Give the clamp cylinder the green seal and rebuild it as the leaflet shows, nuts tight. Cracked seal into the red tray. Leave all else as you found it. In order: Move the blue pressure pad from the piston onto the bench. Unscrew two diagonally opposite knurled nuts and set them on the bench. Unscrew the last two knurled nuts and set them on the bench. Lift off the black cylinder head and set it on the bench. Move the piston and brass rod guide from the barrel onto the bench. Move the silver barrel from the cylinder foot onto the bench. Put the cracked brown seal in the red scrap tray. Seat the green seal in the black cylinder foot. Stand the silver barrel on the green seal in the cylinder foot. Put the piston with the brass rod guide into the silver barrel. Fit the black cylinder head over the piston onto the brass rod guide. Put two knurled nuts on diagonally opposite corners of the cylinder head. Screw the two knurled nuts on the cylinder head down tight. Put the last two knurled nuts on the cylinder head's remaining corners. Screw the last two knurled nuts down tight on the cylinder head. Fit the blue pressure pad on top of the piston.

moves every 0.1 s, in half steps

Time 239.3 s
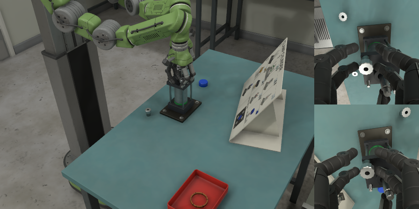C537 R513687532500600500420500560028t519478646i518522647m482522647r482478646e442644558 L515687562501600500580500439028t518522647i518479646m482478646r482522646e469639623

R513498494500390500500t500499500r500498500 L482500509500390500500
R513498497500388500500m500501500 L481500505500388500500m500499500
R514498502499388498500 L480498501500388500500
R512498506499388498500 L481498495500388500500
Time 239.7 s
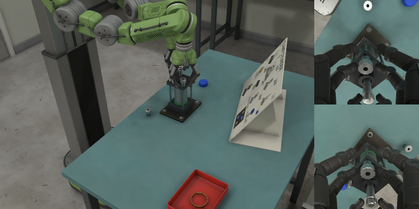C537 R516687531500600500400500493030t519477646i518523647m482523646r482477646e445639557 L512687563501600500600499507030t518523647i518477646m482477646r482523647e467644624

R512498508500390500500 L482498494498388501500
R512498511502390499500e512486498 L485500491498388501500e501506489
R508498514502390499500e508486501 L487500490501390502500e504502486
R504498512499414498500t500505500i500495500m500495500r500505500e505488503 L490498490501416502500t500494500i500505500m500505500r500494500e504502486
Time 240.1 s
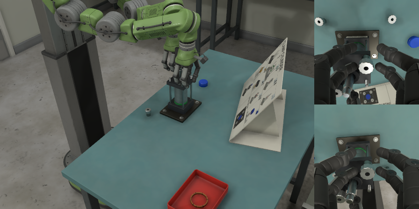C537 R519687533500600501446500416031t519477646i518523647m482523646r482477646e447636558 L508687561500600500554499584030t518523647i518477646m482477646r482523647e467647622

R499498506499460498500t500511500i500489500m500489500r500510500e503492500 L495498497500460500500t500489500i500511500m500510500r500489500e503500495
Rt500511500i500489500m500489500r500511500 L496498501499492498500t500489500i500511500m500511500r500489500
R496498501500504500500t500506497i500489496m500489496r500511496 L497498503500504500500t500494497i500510496m500511496r500488495
R494500499500526500500t500515491i500475486m500471485r500529485 L499500506500524500500t500485491i500524486m500529485r500470484
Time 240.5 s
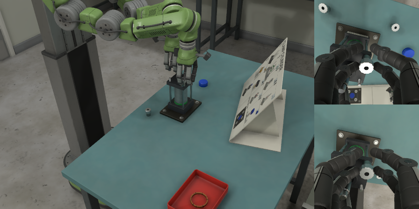C537 R519687534500600500461500408008t519488646i518512646m482519648r482481647e446635558 L508687560500600501540499592007t518512646i518488646m482481648r482519648e467647621

R493500495500558500500t500524484i500465474m500457471r500543471 L502500509500558500500t500477484i500534475m500542472r500457471
R490496490500582500500t500522485i500469476m500454467r500545468 L504498512500584500500t500479485i500530478m500544469r500455468
R487496493500590500500t500521486m500453466r500545468 L507496512500590500500t500479485i500529478m500546467r500454466
R485496494499592498500r500546467 L509496511500590500500t500479486r500453466
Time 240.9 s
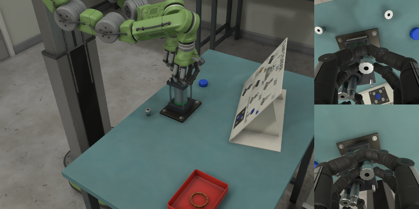C537 R518687532500600500420500440000t519493641i518503640m482518646r482483646e446637557 L509687561500600500580500560000t518506641i518497639m482482646r482517646e466645623

R485496497499590498500 L509496511500592500500t500479486
R484496500500590500500 L511496507500592500500m500546467
R484496503500590500500 L512496506500592500500
R487496503500572500500 L509496505499572498500
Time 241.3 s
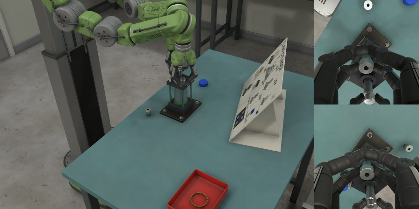C537 R515687531500600500400500495000t519493641i518503640m482518646r482483646e443641557 L511687562500600500600500505000t518506641i518497639m482482646r482517646e467641623

R493494503500536500500e500504497 L504496505499536498500e503486500
hold
R500496503
hold
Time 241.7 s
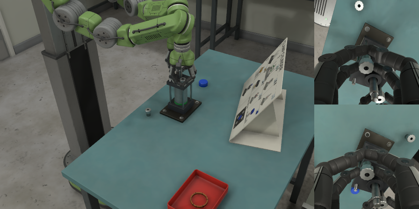C537 R514687531500600500402500519000t519493641i518503640m482518646r482483645e443642557 L512687562500600500598500481000t518506641i518497639m482482646r482517646e467640624

hold
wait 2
R494494505500538500500 L505496503500538500500
R488494507500576500500 L511496501500576500500
R488496510500592500500t500521486 L513496500500590500500
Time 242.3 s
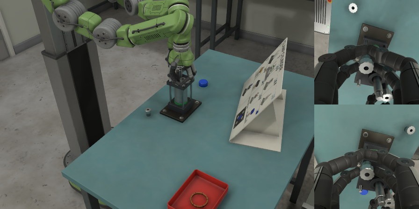C537 R513687531500600500410500544000t519493641i518503640m482518646r482483646e442643558 L513687562500600500590500456000t518506641i518497639m482482646r482517646e468638623

R489496512500586500500 L512496498500586500500
R493494508500556500500 L510496500499556498500
hold
L504494505499504498500
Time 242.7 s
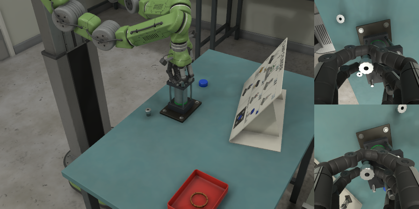C537 R511687533500600500435500576000t519493641i518503640m482518646r482483645e442645558 L515687561500600500565500424000t518506641i518497639m482482646r482517646e469636623

R500496503
hold
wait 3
R500494503499504498500t500520487i500473480m500455468r500544469 L504496505500502500500t500480487i500528480m500545469r500455468
Rt500510494i500485491m500467481r500532482 L504496505500504500500t500490494i500516491m500533482r500467481
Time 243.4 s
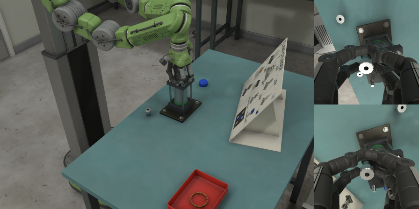C537 R511687533500600500436500577000t519493641i518503640m482518646r482483646e441645558 L515687561500600500564500423000t518506641i518497640m482482646r482517646e469636622

Rt500493502i500507503m500491496r500509496 Lt500507502i500493503m500509496r500491496
R501496502500494500500t500487505i500517507m500501500r500498501 L502496506499492498500t500513505i500484507m500499501r500502501
R506496498500454500500t500485505i500520507m500505501r500494501 L498496510499452498500t500515505i500480507m500495501r500506501
R510496497500412500500t500490503i500515504m500504500r500493501 L492496512500412500500m500495501r500506500
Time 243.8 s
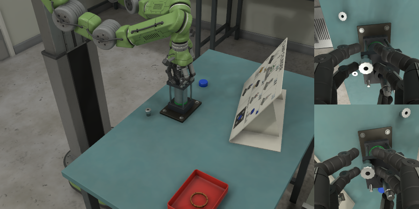C537 R513687532500600500420500560024t519479646i518519646m482522647r482479646e442644558 L514687562500600500579499439024t518521646i518481646m482478647r482521647e469637623

R512498496500392500500m500503500r500495501 L485498510500392500500i500493501m500496500r500505500
R513500497500390500500m500501500r500499500 L482500507500388500500m500499500r500501500
R514498499502390499500 L481500502500390500500
R512498503502398499500t500503500i500497500m500497500r500504500 L482498499500398500500t500497500i500503500m500503500r500497500
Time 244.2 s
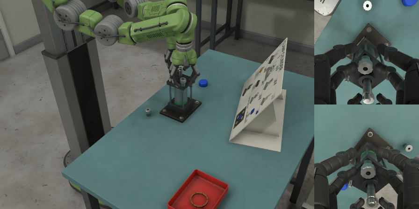C537 R516687531500600500401500484030t519477647i518523647m482524647r482476647e445640557 L511687563501600500599499515030t518523647i518477647m482476647r482524647e467642624

R505498503499438498500t500509500i500491500m500491500r500509500 L487498500500436500500t500491500i500509500m500509500r500492500
R500498503499480498500t500507500i500494500m500493500r500506500 Lt500491500m500509500r500491500
Rt500509497i500487495m500485495r500514495 L498500501501502502500t500490496i500514495m500515495r500485495
R496500501500508500500t500518490i500472485m500468484r500530484 L500500503500510500500t500481490i500528485m500532484r500469484
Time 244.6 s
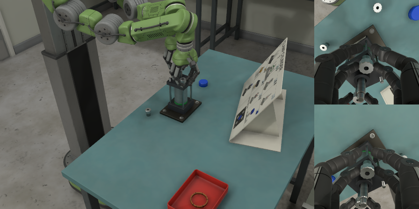C537 R517687532500600500405500467007t519488645i518511644m482519647r482482647e445638557 L510687562500600500595500532004t518511644i518491644m482481647r482519647e467643624

R494498499500522500500t500528482i500460472m500454469r500544469 L503500503500522500500t500473482i500539472m500545469r500455469
R492498499500538500500t500524484i500467475m500452465r500547466 L505498503500536500500t500476484i500533475m500548465r500452465
R490496500500554500500t500522485i500471478 L505496503500552500500i500531476
R488496502500560500500m500453466r500546467 L507496505500560500500
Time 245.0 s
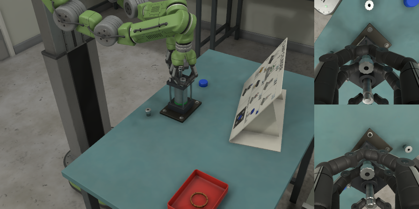C537 R515687531500600500400500497000t519493642i518502639m482518646r482483645e444640557 L511687562500600500600500503000t518506642i518497640m482483646r482517646e467642624

R491496502499540498500 L507496505500542500500i500530477
R496496501499516498500 L501496504499518498500
R498496501500504500500
hold
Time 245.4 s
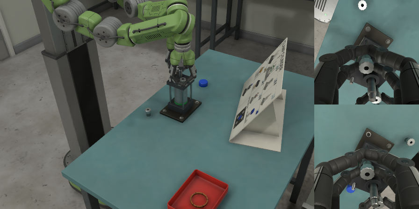C537 R515687531500600500400500510000t519493642i518502639m482518646r482483645e443641557 L512687562500600500599500490000t518506642i518497640m482483646r482517646e467641624

hold
hold
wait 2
R493496503500538500500 L505496503500538500500
R488496504500570500500 L510496502500570500500
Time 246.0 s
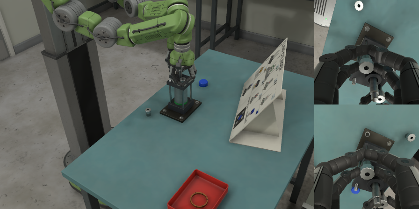C537 R514687531500600500404500527000t519493642i518502639m482518646r482483645e443641557 L513687562500600500596500473000t518506642i518497640m482483646r482517646e468641624

R491496505500554500500 L508496504500554500500
R495496504500522500500 L504496505500522500500
hold
L502496506
L502496506499502498500
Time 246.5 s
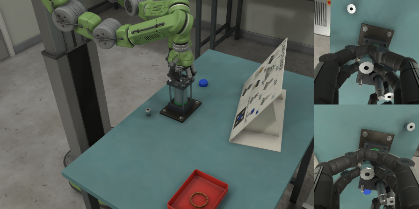C537 R513687531500600500409500542000t519493642i518502639m482518646r482483645e442643558 L513687562500600500591500458000t518506642i518497640m482483646r482517646e468639623

hold
hold
R495496504500524500500 L505496503500522500500
R494496505500542500500 L507496502500540500500
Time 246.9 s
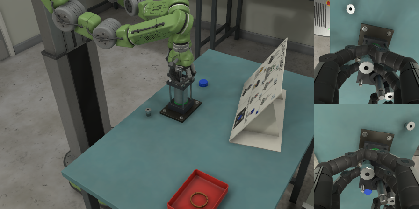C537 R513687532500600500412500547000t519493642i518502639m482518646r482483645e442643558 L513687561500600500588500453000t518506642i518497640m482483646r482517646e468639623

R494496505500532500500 L505496503499532498500
L504496505499514498500
Rr500546467
hold
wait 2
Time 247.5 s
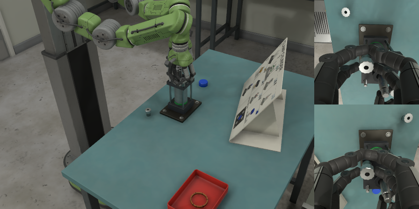C537 R512687532500600500419500558000t519493642i518502639m482518646r482483645e442644558 L514687561500600500581500441000t518506642i518497640m482483646r482517645e468638623

hold
R497496505499524498500 L507496505500524500500
R495496507499542498500 L508496504500542500500
R495496507500532500500 L507496502499532498500
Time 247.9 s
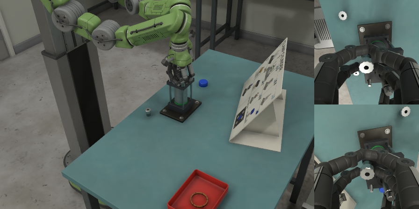C537 R512687532501600500428500569000t519493642i518502639m482518646r482483645e441645558 L514687561499600500572501431000t518506642i518497640m482483646r482517645e469637622

hold
hold
R500496503500504500500
hold
